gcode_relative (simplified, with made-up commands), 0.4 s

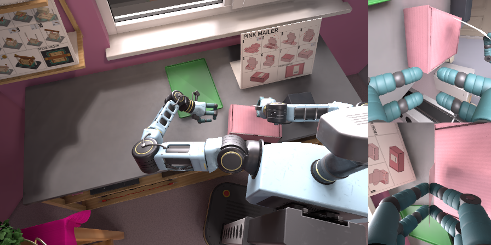R 409 109 972, 56 6 -83, -82 -10 -56, 0, tips 19 -6 130, 19 5 130, -19 5 129, -19 -7 130. L 342 305 915, 12 -82 -56, 7 -56 83, 15, tips 19 16 109, 19 -16 109, -19 -16 109, -19 16 109. Base. Camera -185 318 1956, 41 10 -91, 23 -97 -1

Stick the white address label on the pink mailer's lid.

T1 G91 G1 X-0.1 Y-0.3 Z-14.1
T2 G91 G1 X0.0 Y-0.1 Z0.1 A0.0 B0.0 C0.0 S14.9
